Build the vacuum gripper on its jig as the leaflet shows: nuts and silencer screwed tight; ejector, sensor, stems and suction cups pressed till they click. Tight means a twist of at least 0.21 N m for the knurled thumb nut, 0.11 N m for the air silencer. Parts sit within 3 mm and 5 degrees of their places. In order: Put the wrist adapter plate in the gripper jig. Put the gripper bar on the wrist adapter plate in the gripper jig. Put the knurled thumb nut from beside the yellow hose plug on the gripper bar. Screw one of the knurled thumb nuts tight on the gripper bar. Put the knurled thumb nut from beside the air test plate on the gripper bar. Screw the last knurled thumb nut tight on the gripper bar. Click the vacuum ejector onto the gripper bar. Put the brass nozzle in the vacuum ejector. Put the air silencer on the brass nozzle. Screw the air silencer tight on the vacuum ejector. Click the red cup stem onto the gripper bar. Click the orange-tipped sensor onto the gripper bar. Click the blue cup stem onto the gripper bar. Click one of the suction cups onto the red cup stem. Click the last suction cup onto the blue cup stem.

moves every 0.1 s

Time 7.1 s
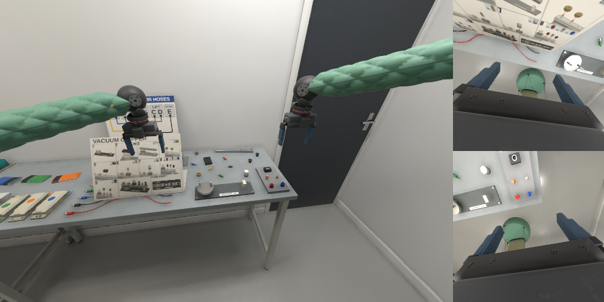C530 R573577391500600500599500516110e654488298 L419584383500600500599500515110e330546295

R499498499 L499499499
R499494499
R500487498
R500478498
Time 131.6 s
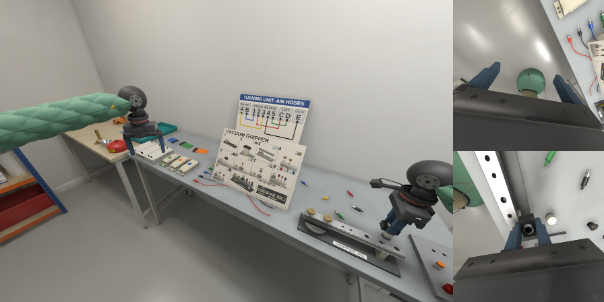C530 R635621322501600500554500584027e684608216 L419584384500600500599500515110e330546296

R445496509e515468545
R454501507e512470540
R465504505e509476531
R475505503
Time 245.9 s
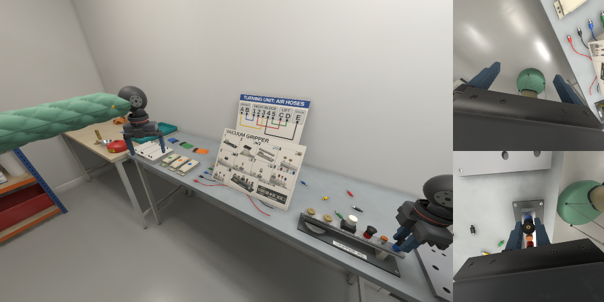C530 R635624311500600501461501408025e679614202 L419584384500600500599500515110e330547297

hold
R499504499
R499501499e503494504
R499499499
R499497499
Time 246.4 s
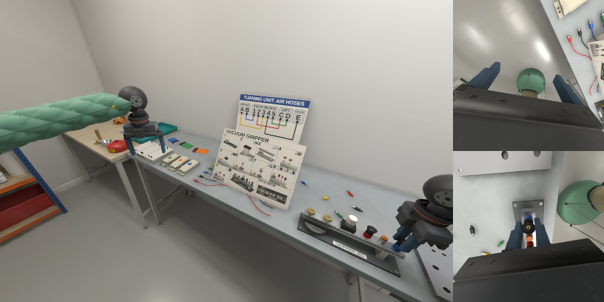C530 R635624311500600501461500408025e679613201 L419584384500600500599500515110e330547297

R499496498
hold
hold
R499497499499500500513
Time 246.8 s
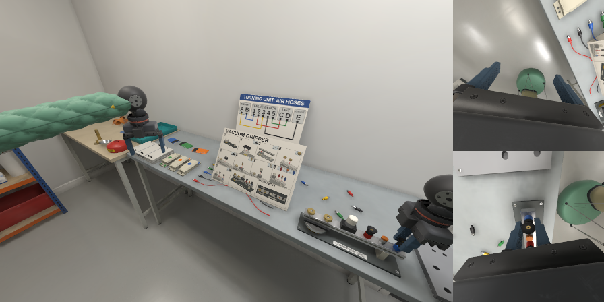C530 R634623310500600501461501408025e679614201 L419584384500600500599500515110e330546296

hold
R499497499500500500500
hold
hold
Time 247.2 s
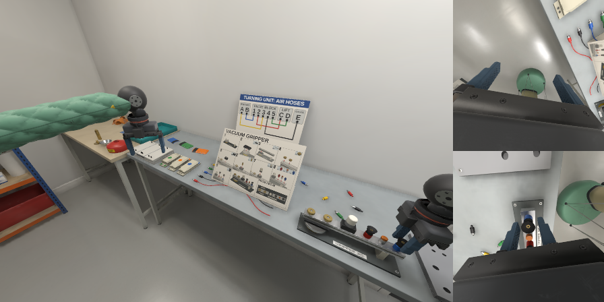C530 R635623311500600500461500408038e679613201 L419584384500600500599500515110e330547297

hold
hold
hold
R499491498
R499481498e506491512
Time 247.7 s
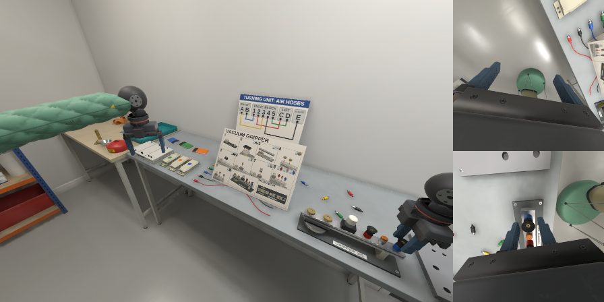C530 R635621311500600500461500408038e679613202 L419584384500600500599500515110e330546297

R498467496e513474511
R496458493500500500532e514471513
R490454484e511473511
R486460478e509475502
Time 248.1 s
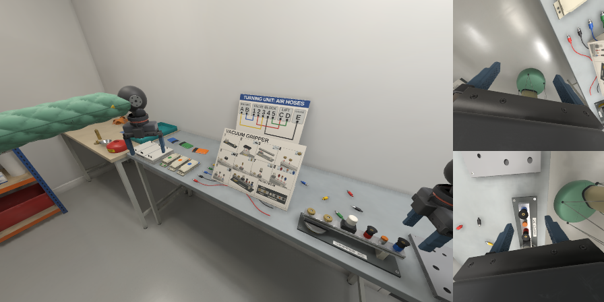C530 R632605306500600501461500408070e683605204 L419584384500600500599500515110e330546296

R488472480e507477499
R494488490e504486501
Re502494504
hold
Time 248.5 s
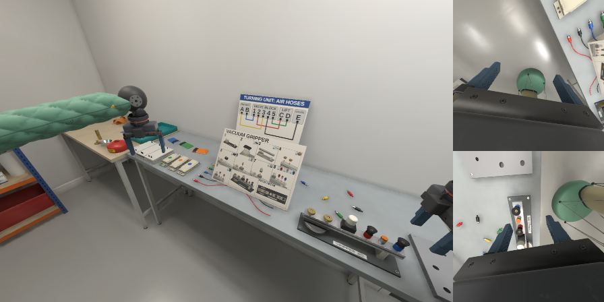C530 R630601303500600500461500408070e685600203 L419584384500600500599500515110e330546297

R500499499
hold
hold
hold
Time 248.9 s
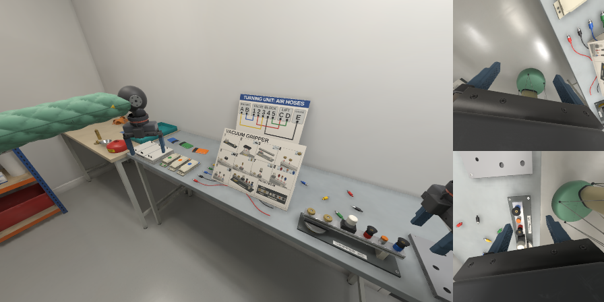C530 R630600303500600500461500408070e684600203 L419584384500600500599500515110e330546297

hold
hold
hold
hold
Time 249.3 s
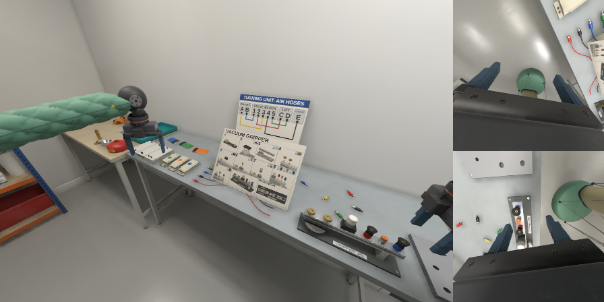C530 R630601303500600500461500408070e684600203 L419584384500600500599500515110e330546297

hold
hold
hold
hold
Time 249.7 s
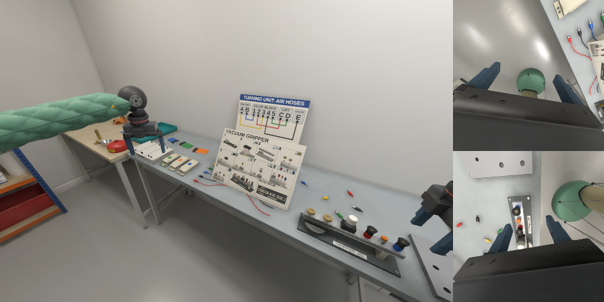C530 R630601303500600500461500408070e684600203 L419584384500600500599500515110e330546297

done
